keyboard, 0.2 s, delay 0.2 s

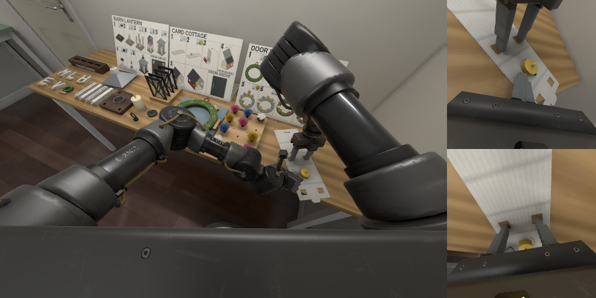R 328 551 326, 2 98 -22, 100 0 10, 56. L 287 553 245, 75 57 34, 59 -35 -73, 0. Base. Camera 1350, 0 83 56, 100 0 0

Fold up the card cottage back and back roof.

R> f1
